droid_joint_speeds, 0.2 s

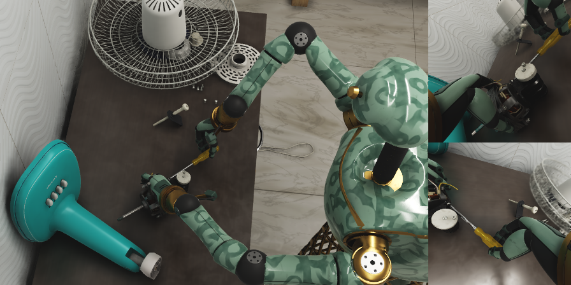R joints 129 34 33 108 92 45 -67, 425 -169 51, -11 40 -91, 69 -62 -36, 11, tips 13 26 105, 19 49 106, 4 49 105. L joints 91 10 73 62 92 29 -172, 531 -36 49, 13 -11 -99, -68 72 -17, 71, tips 4 1 103, 18 -84 106, 3 -81 105. Torso joints 569. Camera 373 714 1615, 2 -50 -86, -100 -9 3

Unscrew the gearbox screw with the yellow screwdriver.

[-0.58, 0.45, 0.54, -0.95, 1.52, 0.38, -1.79, 0.99, 0.000, 0.000, 0.000, 0.000, 0.000, 0.000, 0.000, 0.000, 0.000, 0.00, 0.00, 0.00, 0.00, 0.00, 0.00, -0.01, 0.31, 0.000, 0.000, 0.000, 0.000, 0.000, 0.000, 0.000, 0.000, 0.000, 0.000]
